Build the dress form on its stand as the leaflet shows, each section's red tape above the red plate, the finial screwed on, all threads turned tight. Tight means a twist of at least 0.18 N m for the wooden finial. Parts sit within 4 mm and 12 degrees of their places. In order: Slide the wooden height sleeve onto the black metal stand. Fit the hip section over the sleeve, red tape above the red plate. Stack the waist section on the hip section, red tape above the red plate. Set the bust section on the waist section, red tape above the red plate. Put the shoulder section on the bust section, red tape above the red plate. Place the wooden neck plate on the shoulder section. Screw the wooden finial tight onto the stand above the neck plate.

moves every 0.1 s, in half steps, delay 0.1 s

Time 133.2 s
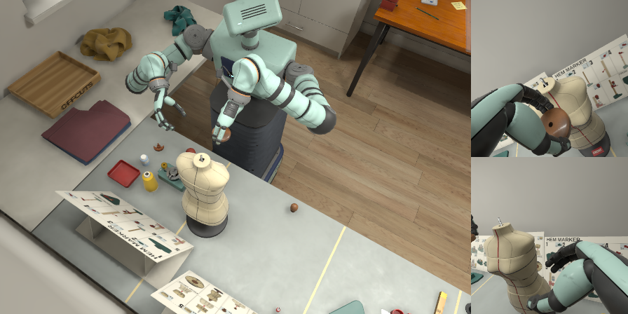C558 R454718419571556457449500414050t513508605i517570605m503570605e403751493 L490701397480598507531499595049t512490604i518430605m504427605e568700411

hold
L498494500
L482474473498500500500
L464454444
L454452434496500499500e417498505
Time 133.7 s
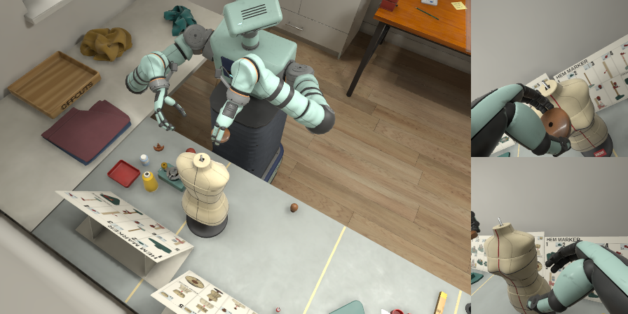C558 R455718419571556457449500414050t513508605i517570605m503570605e403751493 L488699394480598506531500595049t512490604i518430605m504427605e565699411

L454462432
L461490440
L469512450496498499500
L482512469
L496504491498500501500
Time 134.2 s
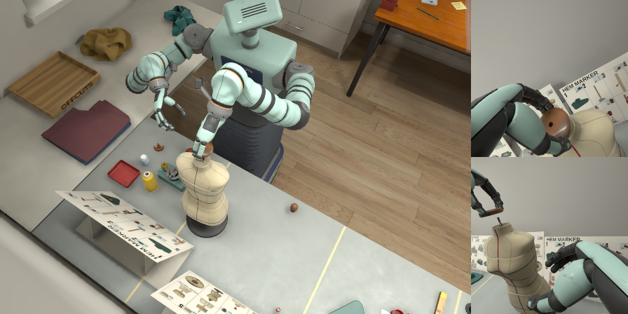C558 R454718419571556457449500414050t513508605i517570605m503570605e404751493 L477693376482598506531500595049t512490604i518430605m504427605e546698413

hold
hold
hold
hold
L500498502500500498500
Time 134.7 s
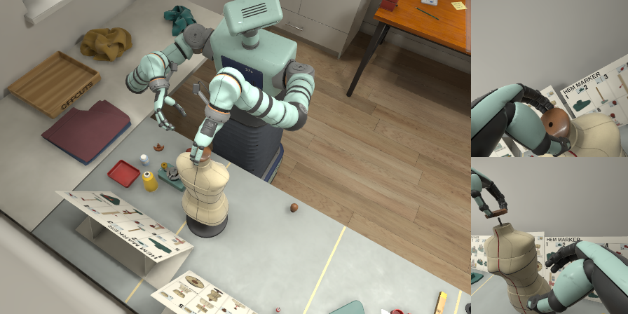C558 R455718419571556457449500414050t513508605i517570605m503570605e404751493 L476694375481598505531501595049t512490604i518430605m504427605e545699413

L501498502501500496500
L501498502
L501500502499500498500
L503502503499500498500
L503504503500500498500
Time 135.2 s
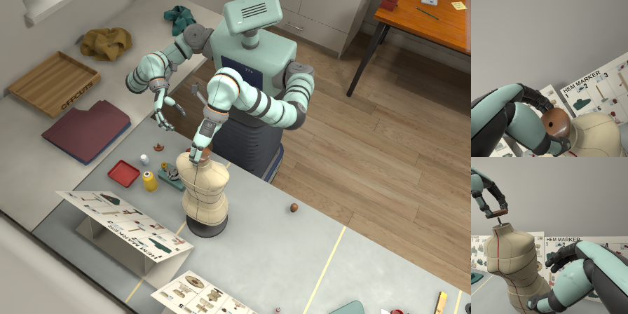C558 R454718419571556457449500414050t513508605i517570605m503570605e404751493 L476694375484599505531500595049t512490604i518430605m504427605e544699413

L501506502
L501508502
Lt502489499m499502499
hold
hold
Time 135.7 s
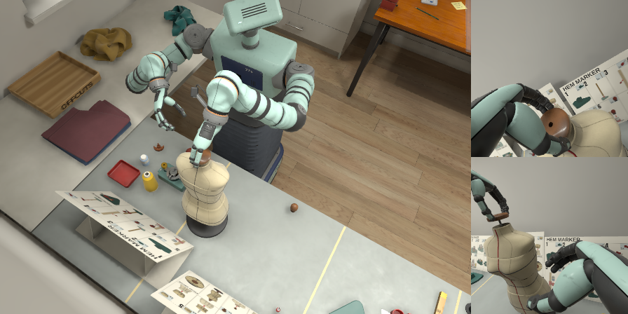C558 R454718419571556457449500414050t513508605i517570605m503570605e404751493 L476696374485599505531500595049t513490604i518430605m504427605e545700413

L503504505
L503512505
L503514503
L503512503
L503510503
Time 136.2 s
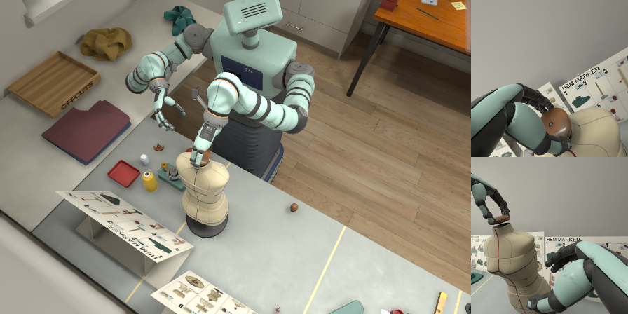C558 R454718419571556457449500414050t513508605i517570605m503570605e404751493 L476699375485599505531500595049t513490604i517430605m503427605e546702412

L501508502
hold
Lt500489499i500509500
hold
hold
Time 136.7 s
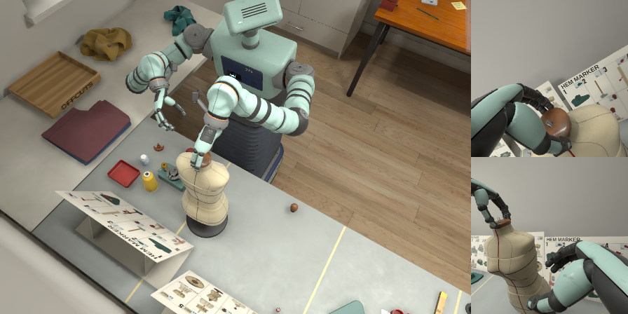C558 R454718419571556457449500414050t513508605i517570605m503570605e404751493 L476701375485599505531500595049t513490604i518430605m503427605e547703411

Lt500495500i500504500m500501500
L501496504t501500500i500500499m500501500
Lt500501500i500499500m500499500
L503494503t500501500i500498500m500498500
Lt500502500i500498500m500497500
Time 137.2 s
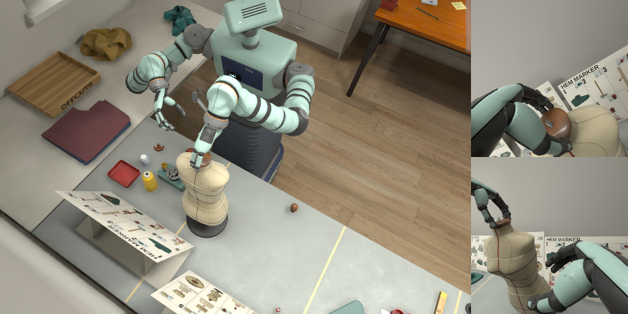C558 R454718419571556457449500414050t513508605i517570605m503570605e404751493 L476701375485599505531500595051t513492605i518429605m503427605e547703411

L501492502t500503500i500497500m500497500
L501478502t500509500i500492500m500492500
L507464504t500511500i500490500m500491500
L529458507502498509500m501494501
L554462508504496519500
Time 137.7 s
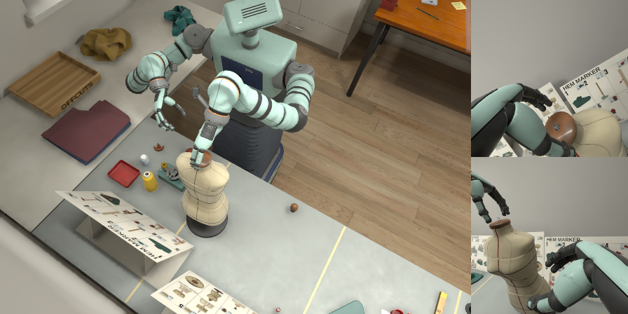C558 R454718419571556457449500414050t513508605i517570605m503570605e404751493 L477696375484598506531499595070t513501605i518420605m503418605e546700412

L578484508506496528500
L592508509508496535500m500501500
L598520510510496535500e615566482
L596522510512496536500
L593522507512494536500
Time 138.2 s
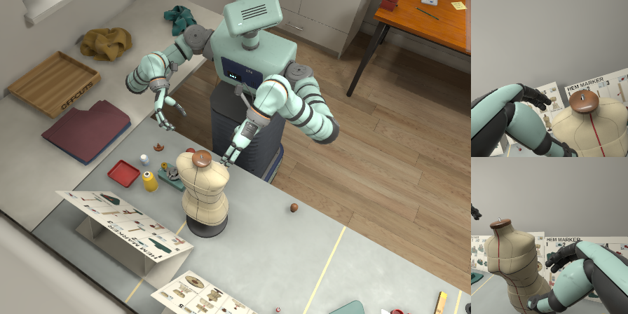C558 R455719419571556457449500414050t513508605i517570605m503570605e403751493 L499696377455589510526502597074t513504605i518418605m504417605e572709408

L594518511510494535500
L597520514510496535500e611562536
L595522514512496536500e599566543
L594524511511496533500e587566549
L584524509509496531500e569572547
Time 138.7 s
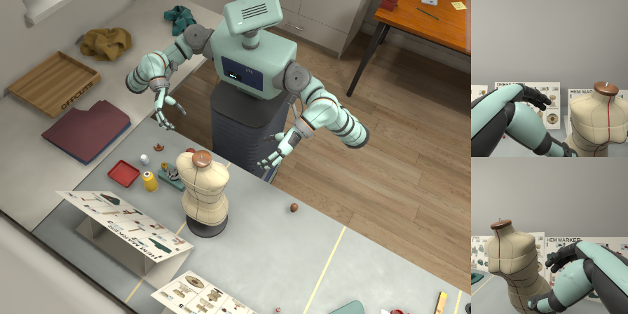C558 R455718419571556457449500414050t513508605i517570605m503570605e403750493 L524701380427567514520501598074t513504605i518418605m503417605e604726416

L550512505506498518500
L516504504503500505500
hold
hold
hold
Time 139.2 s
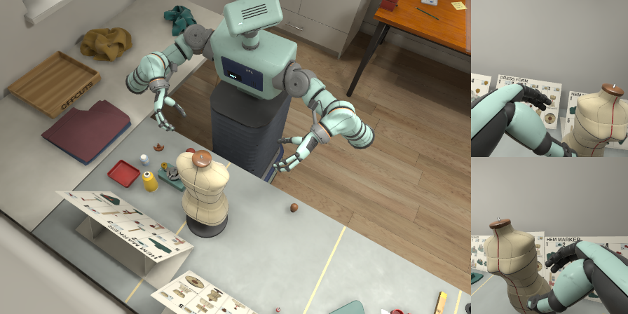C558 R454718419571556458449500414050t513508605i517570605m503570605e403751493 L533704381420557515519500598074t513504605i518418605m503417605e613736423

hold
L516536504499498487500t500495500i500506500m500505500
L527576506496498474500t500489500i500511500m500511500
L533590508495498468500t500496500i500502500m500501500e520536521
L533590508495498468500t500486500i500508500m500504499e516538520
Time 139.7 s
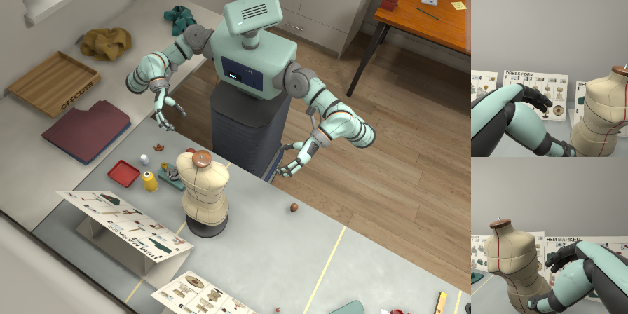C558 R455718419571556458449500414050t513508605i517570605m503570605e404751493 L537715381427567513517500598060t513497605i518425605m503424605e616739425

L531590507495500468500t500498500i500503500m500503500e515534522
L531588509495500468500t500497500e515532524
L531588509495498468500t500499500i500502500m500501500e516532526
L531590509497498469500t500484498i500510499m500505499e515532526
L531590507497498467500t499500500i500501500m500502500e509534523
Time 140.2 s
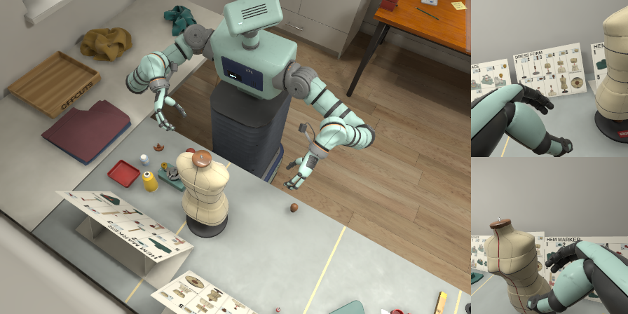C558 R455718419571556458449500414050t513508605i517570605m503570605e403751493 L547742382450586508516500599051t513491605i518429605m504427605e621750433

L531590507496498466500t500503500e507536524
L529590507495498468500t500508500e506536526
L529590509495498468500e504536526
L531590509495498468500e502538527
L531590507495498468500e501540529
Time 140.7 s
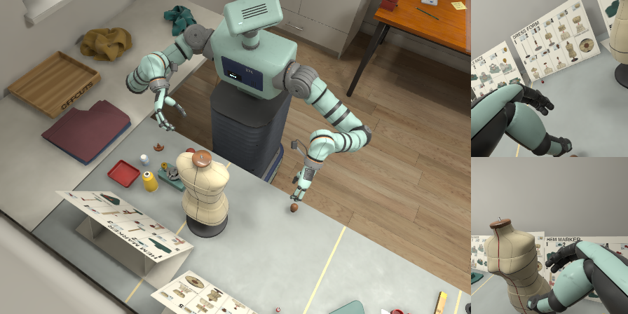C558 R455718419571556458449500414050t513508605i517570605m503570605e404751493 L557769383478597503513500599050t513491604i518430605m504429605e624761441

L531590507495498470500e498538528
L527584506496498472500e496536526
L515550506498500481500
hold
hold
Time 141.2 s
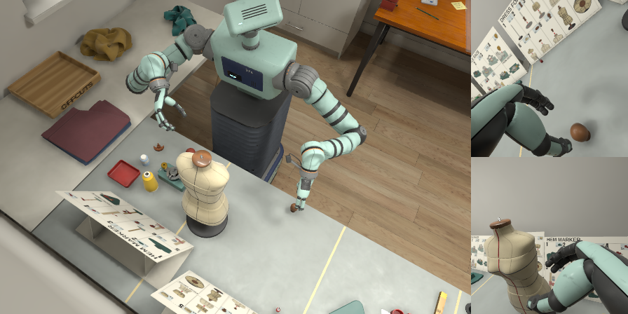C558 R455718419571556457449500414050t513508605i517570605m503570605e403751493 L564789384500600501512499599050t513492604i518430605m504429605e624770449

hold
L500496502
hold
hold
L500496500
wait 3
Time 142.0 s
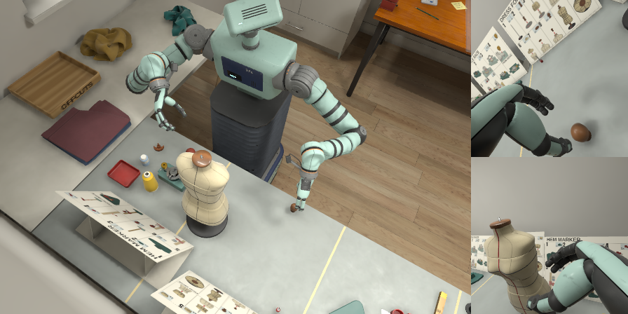C558 R455718419571556457449500414050t513508605i517570605m503570605e403751493 L564789384500600501512499599050t513492604i518430605m504429605e624770448

Lt500501500i500499500
Lt500505501i500494501m500497501
Lt500511501i501487501m501491501
Lt500515499i502487500m501485500
Lt500514498i502488498m502485499
hold
Lm501495499
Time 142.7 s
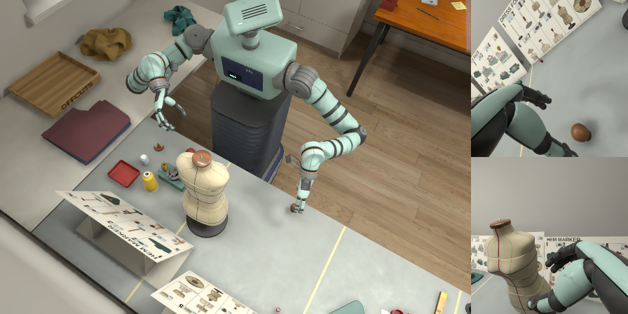C558 R455718419571556457449500414050t513508605i517570605m503570605e403751493 L564789384500600501512499599081t513508604i520414605m505414606e624770448

hold
hold
L499530504498498500500t500495501i500506501m500506500
L499562506t500489501i500511501m500512500
L499564506t500487501i500513500m500513500
L499552504t500487500i500511499m500512500
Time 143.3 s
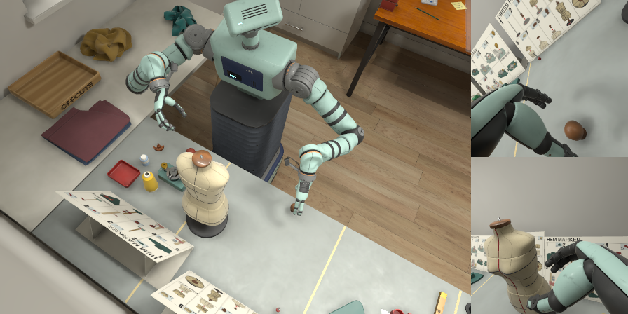C558 R455718419571556458449500414050t513508605i517570605m503570605e403751493 L564796384500600500511500599077t513506604i520417606m505416605e623775451

L500540502t500488500i500511500m500512500
L500528502t500496500i500502500m500502500
L500514502t501485499i500508500m500507499e492514508
Lt500496500i500504500m500504500
Lt500490500i500505500m500506500
